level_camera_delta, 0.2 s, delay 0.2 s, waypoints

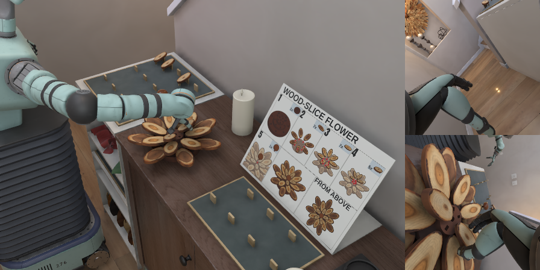R -68 921 1226, 39 89 25, -58 2 82, 41, tips 13 12 105, 18 66 106, 3 66 105. L -842 1007 1884, 0 100 0, -86 0 -51, 81, tips 13 10 103, 18 -89 104, 3 -90 105. Base. Camera 1816, -1 62 78, 100 1 0

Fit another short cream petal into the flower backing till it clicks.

R498485491491506498499t500500500i500500500m500500500 L501500500500500501500t500500500 B500501500
